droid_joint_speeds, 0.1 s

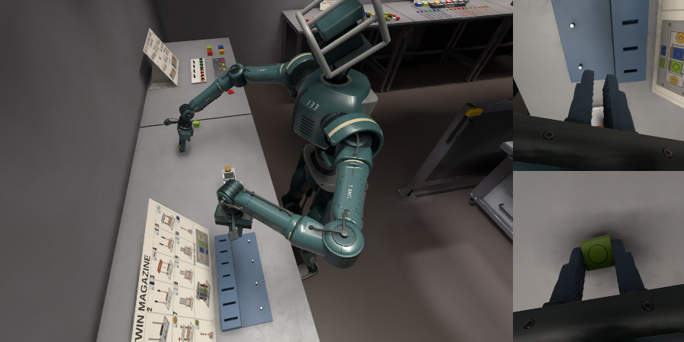R joints 79 36 -110 51 -81 43 4, 642 -335 30, 34 6 -94, 19 -98 0, 29. L joints 84 65 -90 111 85 -87 -64, 422 302 172, 0 2 -100, 94 -34 -1, 12. Torso joints 501. Base. Camera 423 713 919, -12 -66 -74, -98 19 -1

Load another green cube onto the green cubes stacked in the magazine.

[0.27, 0.14, -0.04, 0.32, -0.10, 0.17, 0.20, 0.79, 0.00, 0.01, 0.00, 0.01, 0.00, 0.00, 0.00, 0.89, -0.001, 0.000, 0.000, 0.00]
